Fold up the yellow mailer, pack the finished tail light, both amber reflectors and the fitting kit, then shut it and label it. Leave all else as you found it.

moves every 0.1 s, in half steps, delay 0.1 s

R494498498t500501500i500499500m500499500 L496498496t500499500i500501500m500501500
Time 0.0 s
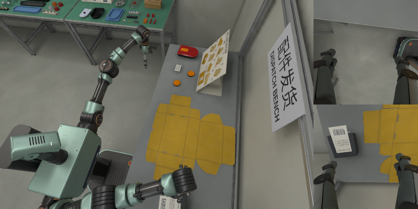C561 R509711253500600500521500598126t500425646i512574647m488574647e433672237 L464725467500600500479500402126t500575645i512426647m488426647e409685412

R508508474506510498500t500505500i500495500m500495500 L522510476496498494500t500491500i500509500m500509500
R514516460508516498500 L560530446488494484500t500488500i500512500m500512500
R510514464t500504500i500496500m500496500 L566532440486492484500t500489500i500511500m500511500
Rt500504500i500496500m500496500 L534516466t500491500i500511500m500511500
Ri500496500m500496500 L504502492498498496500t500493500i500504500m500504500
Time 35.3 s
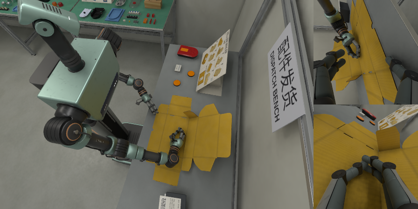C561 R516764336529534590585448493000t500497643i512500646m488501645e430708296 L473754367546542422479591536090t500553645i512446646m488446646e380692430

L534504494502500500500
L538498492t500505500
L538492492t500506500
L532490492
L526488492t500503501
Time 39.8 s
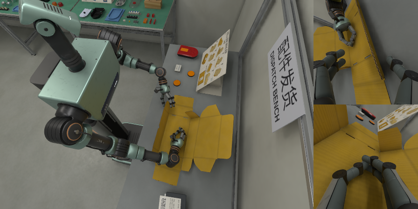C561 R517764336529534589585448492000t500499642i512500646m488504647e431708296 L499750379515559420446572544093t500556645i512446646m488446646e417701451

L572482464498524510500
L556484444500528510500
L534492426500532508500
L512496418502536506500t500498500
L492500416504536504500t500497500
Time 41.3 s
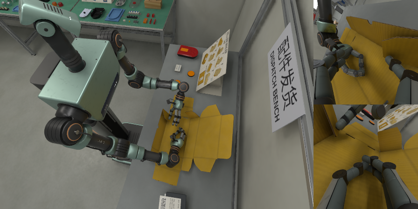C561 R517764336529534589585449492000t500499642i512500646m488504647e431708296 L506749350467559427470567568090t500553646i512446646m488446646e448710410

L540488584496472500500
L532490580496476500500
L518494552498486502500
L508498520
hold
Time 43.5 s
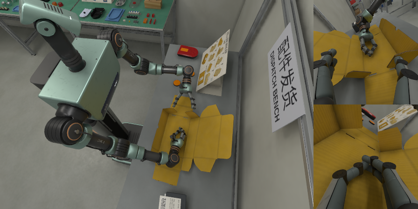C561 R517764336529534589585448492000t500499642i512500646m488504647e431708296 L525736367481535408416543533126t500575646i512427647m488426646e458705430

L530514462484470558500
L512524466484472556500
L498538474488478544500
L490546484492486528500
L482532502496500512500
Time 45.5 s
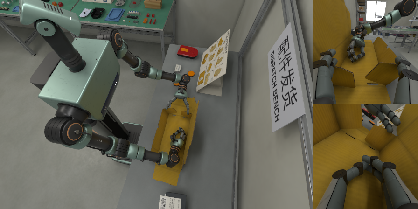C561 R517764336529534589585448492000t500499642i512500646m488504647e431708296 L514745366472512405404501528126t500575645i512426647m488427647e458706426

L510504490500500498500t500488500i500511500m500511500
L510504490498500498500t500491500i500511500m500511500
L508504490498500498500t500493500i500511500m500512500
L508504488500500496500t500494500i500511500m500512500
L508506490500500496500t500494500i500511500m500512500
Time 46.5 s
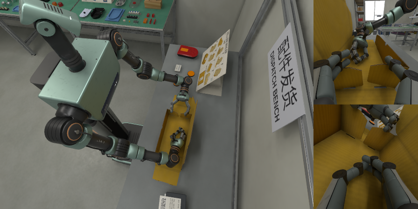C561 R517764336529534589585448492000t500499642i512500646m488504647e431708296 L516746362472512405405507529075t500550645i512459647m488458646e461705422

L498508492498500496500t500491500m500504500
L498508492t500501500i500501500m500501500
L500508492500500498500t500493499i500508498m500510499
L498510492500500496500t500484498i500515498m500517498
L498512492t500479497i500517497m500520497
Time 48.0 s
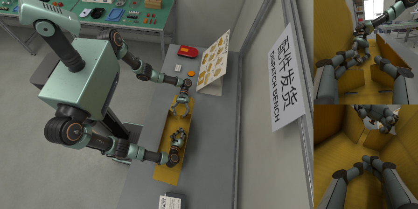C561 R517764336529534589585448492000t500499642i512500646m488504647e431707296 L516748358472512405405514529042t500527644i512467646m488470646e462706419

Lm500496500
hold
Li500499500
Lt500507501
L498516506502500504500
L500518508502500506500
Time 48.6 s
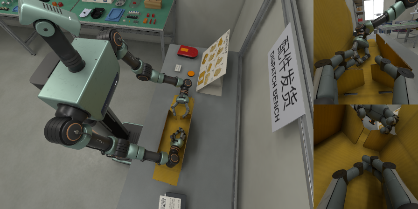C561 R517764336529534589585448492000t500499642i512500646m488504647e431707296 L516748358472512405405514529045t500529645i512465646m488468646e462706419

L500518510
L500518510502500508500
L500520510504500508500
hold
L500520510
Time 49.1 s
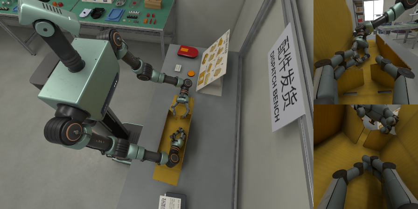C561 R517764336529534589585448492000t500499642i512500646m488504647e431707296 L516748358472512405405512530047t500531645i512465646m488468646e462705419

hold
hold
R480500496t500510493i500488493m500484492
R468476486t500492500i500507499m500503498
R460454456498506510500t500471504i500527502m500527501
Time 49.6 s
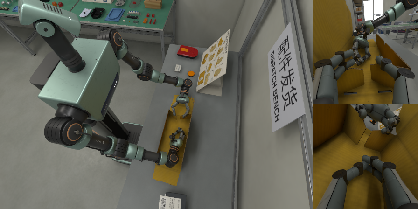C561 R514764336528536589586450493000t500498643i512500645m488501646e430708296 L516748358471512405405513530047t500531645i512465646m488469646e462705419

R458446428496514512500t500466503i500540501m500537501
R454460404494518518500t500471503
R458476394492520520500t500480500i500521500m500520499
R462486386490522520500
R466492388490522520500i500504500
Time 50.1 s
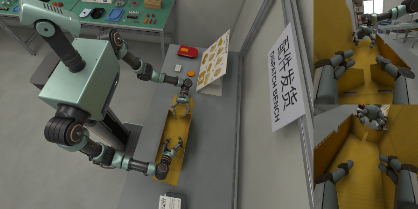C561 R504754314535545583590461483059t500461646i512539647m488538647e411712287 L516748358471512405405513530047t500531645i512465646m488469646e462705419

R468496388496526522500t500498500
R470498388502530524500
R474504384510534526500
R484506388514536526500
R502512396516540526500
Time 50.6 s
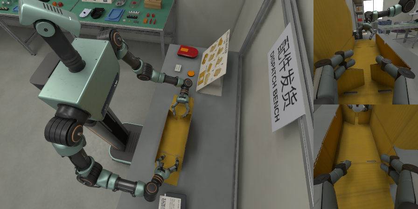C561 R496754284544552573590480460066t500458646i512541647m488541647e397707266 L516748358471512405405513530047t500531645i512465646m488469646e462705419

R526514420514540524500
R558518468510528514500
R578520514506514504500
R570516566506504498500
R540508594506500496500
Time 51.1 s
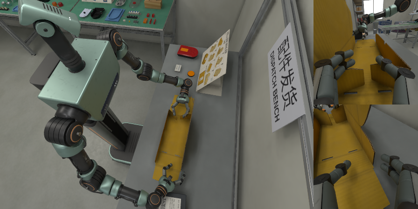C561 R508758274554551567579497439066t500458646i512541647m488541647e404705260 L516748358472512405405512530047t500531645i512465646m488468646e462705419

R486502566504496500500
R442498524500488502500
R426500508496472498500
R434504522494458494500
R456508548492452488500i500498500
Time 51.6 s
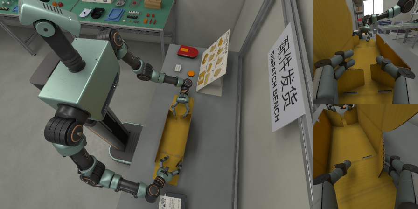C561 R499758285546550574586496450068t500458646i512544647m488542647e401707266 L516748358472512405405512530048t500531645i512465646m488469646e462705419

R478508568494458486500
R502506582496482490500i500496500
R520502586498510498500t500501500i500498500m500499500
R538500578500538508500t500505500i500497500m500496500
R548496564504556514500t500506499i500498500m500495500
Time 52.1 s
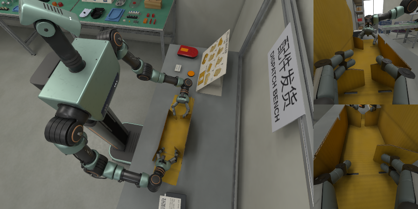C561 R497760302538550578592488463066t500459646i512542647m488541647e402710276 L516748358472512405405512530048t500532645i512465646m488469646e462705420

R552494552510564514500t500503500m500497500
R552494538512562510500t500496500i500501500m500502500
R536498522510540506500
R514500506504514502500
R486502488494480498500
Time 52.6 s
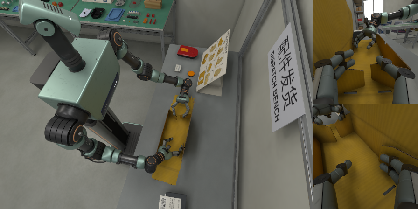C561 R508759312564549559568500427063t500459646i512539647m488540647e396712294 L516748359472512405405513530048t500532645i512465646m488468646e462705420

R468504474488454492500i500503500
R458504460490442488500
R458504452492442488500
R460504442496450490500i500502500
R462504430498460492500
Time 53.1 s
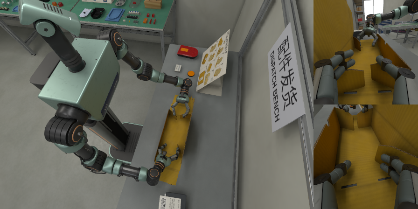C561 R498759304541550576591488459065t500459646i512541646m488541647e400711281 L516748359472512405405512530048t500532645i512465646m488468646e462705420

R464502420502476498500i500501500
R466496412500488498500i500499500
R468478410486494482500i500499500
R470462418470498462500
R470458440460496448500
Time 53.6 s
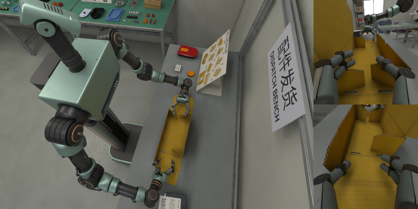C561 R489757282533552579594477476066t500458646i512541646m488541647e400706263 L516748359472512405405512530048t500532645i512465646m488469646e462705420

R470466464456494444500
R456478490454486444500
R442488514456482450500
R434494538466484464500
R440498558478490476500
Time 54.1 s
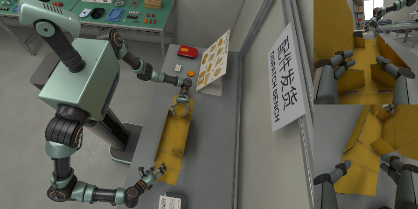C561 R478751277552558562573432502066t500458646i512541646m488541647e375693251 L516748359472512405405512530048t500532645i512465646m488469646e462705420

R478500578490494488500
R522500584498496496500
R564502548498486496500
R584506508496472492500
R588508502494454488500
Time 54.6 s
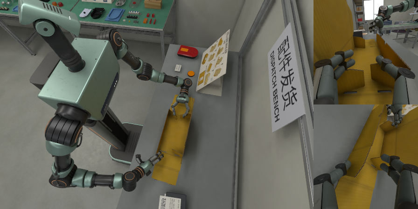C561 R479751292552558563565425515066t500458646i512541646m488541647e370698263 L516748359472512405405512530048t500531645i512465646m488468646e462705420

R580510524492446488500
R566510552496448494500
R554508572498454502500t500501500
R534506586498460504500
R514504594496462504500
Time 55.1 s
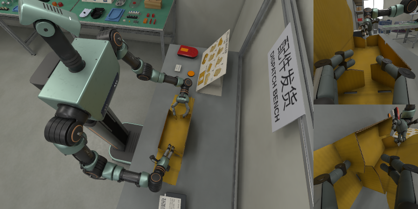C561 R495753302525558578549423542066t500457645i512541646m488541647e402710274 L516748359472512405405512530048t500532645i512465646m488468646e462705420

R486504588498464504500
R466502576500466504500
R470502544502480502500
R490502512t500501500
R518500474500512500500t500501500
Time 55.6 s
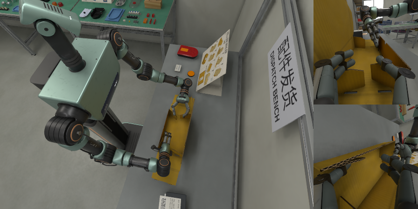C561 R490754319504559581537424553066t500458646i512541646m488541647e412712290 L516748359472512405405512530048t500532645i512465646m488469646e462705420

R538498446498526498500
R530498424500532498500
R510496418502530498500
R492492414504528500500
R486490422502524500500t500499500
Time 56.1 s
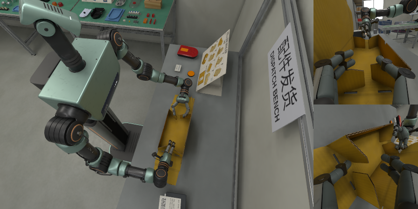C561 R495753303521558579547423544065t500459646i512541646m488541647e408711279 L516748359472512405405512530048t500532645i512465646m488469646e462705420

R488494448502514500500
hold
hold
hold
hold
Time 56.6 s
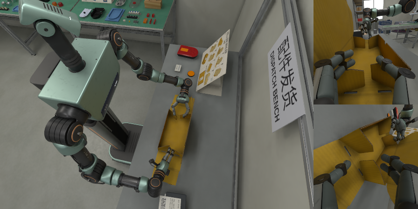C561 R493752294528557577550423539066t500458646i512541646m488541647e401708269 L516748359472512405405512530048t500532645i512465646m488468646e462705420

hold
R504502502
hold
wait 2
R506486494516516516500
R508474488534532530500
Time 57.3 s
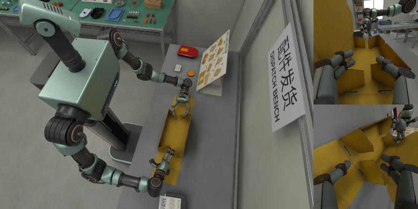C561 R494752295528557577551423538066t500458646i512541646m488541647e402708269 L516748359472512405405512530048t500532645i512465646m488468646e462705420

R508468484544540538500
R506470486546540538500
R508468486546540540500
R508470486546538538500
R508468486546540538500
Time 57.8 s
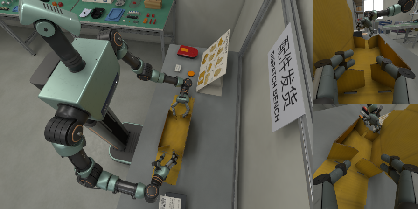C561 R496743291541537584579440488066t500458645i512541646m488541647e398706264 L516748359472512405405512530048t500532645i512465646m488468646e462705420

R506468488546540538500
R506466488544540540500
R510468488542538536500
R532476484530530522500
R554484478516522506500
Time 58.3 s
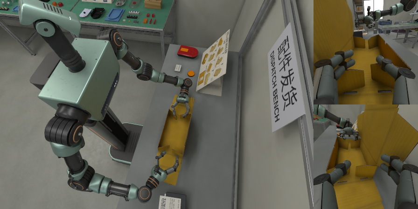C561 R498735287559522578581480444066t500458645i512541646m488541647e390704261 L516748359472512405405512530048t500532645i512465646m488468646e462705420

R568488474506518498500
R560492474498516496500
R518502466474510490500m500502500
R470516458448504484500m500503500
R436528450428500480500m500504500
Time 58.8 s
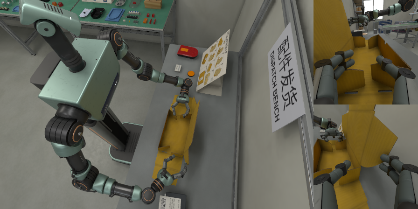C561 R508733279569523568572473436065t500458646i512540646m488540646e394704261 L516748359472512405405513530049t500532645i512465646m488467646e462705420

R424532450420500478500m500501500
R422532452418498478500
R416532456418498478500
R412534458418498478500
R416534462422500480500
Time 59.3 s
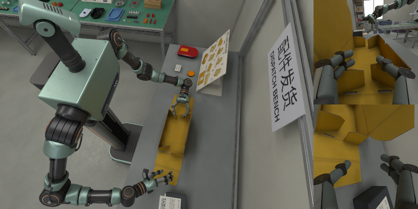C561 R488742265576549542562426474066t500458646i512541646m488541646e371688247 L516748359472512405405512530048t500532645i512465646m488468646e462705420

R440542466432500482500
R470546474446500486500
R492534484470500492500
hold
R504502500498500500500
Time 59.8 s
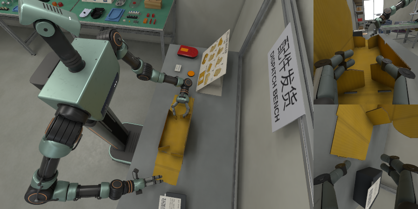C561 R476751258583553519552415512066t500458646i512541646m488541646e359681249 L516748359472512405405512530048t500532645i512465646m488468646e462705420

hold
R502500502
hold
hold
R516488520524500508500
R530476538548500514500
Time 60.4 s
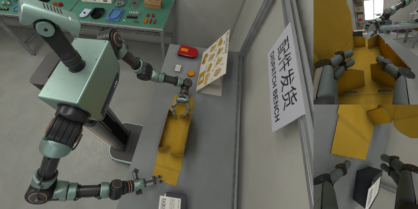C561 R476751258583553518552415512066t500458646i512541646m488541646e359681249 L516748359472512405405512530048t500532645i512465646m488468646e462705420

R538470546560500518500
R536472546562500518500
R536472548562500518500
R538472548562498518500
R538474546558496520500
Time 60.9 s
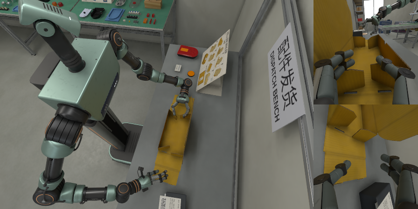C561 R484745269576549543563427473066t500458646i512541646m488541646e367686248 L516748359472512405405512530048t500532645i512465646m488468646e462705420

R538474544556494522500
R542476544556492522500
R546474548560490524500
R544476548558490522500
R542478542552492520500
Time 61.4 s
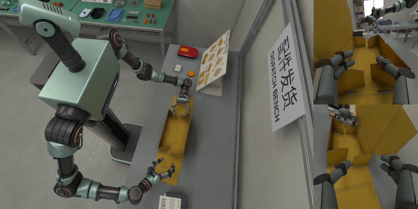C561 R493738281564533569576462447066t500458646i512541646m488541646e381698255 L516748359472512405405512530048t500532645i512465646m488468646e462705420

R544484516532500512500
R550490494514506504500
R554492480502510498500
R556494480500512498500
R558492478502512498500
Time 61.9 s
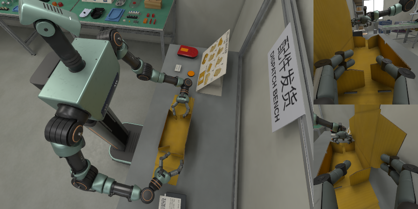C561 R505734284562519576578484440066t500458646i512541646m488540646e394704261 L516748359472512405405512530048t500532645i512465646m488468646e462705420

R550494478498512496500
R512504470474508490500 L498520506
R466520460448502486500m500503501
R430528452428500482500i500503500m500501500
R418530452422500478500
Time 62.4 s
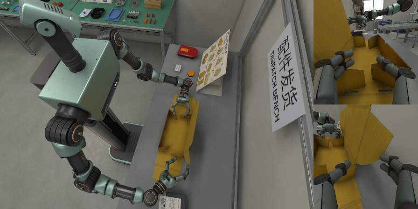C561 R510734276569526567572468438065t500458646i512540646m488541647e395703258 L516748359472512405405513530049t500533645i512465646m488467646e462705420

R412532454420498476500i500501500
R408534458418498478500
R404532462418498478500
R404534464420500478500
R434542468432500480500
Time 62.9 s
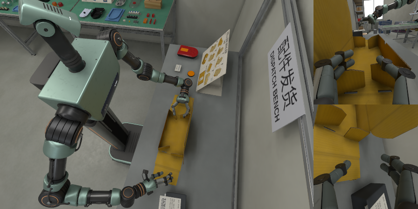C561 R487743263577551540561423480066t500458646i512541646m488541646e369685245 L516748359472512405405512530049t500532645i512465646m488467646e462705420

R466548474446500484500
R490536484468500492500
hold
hold
hold
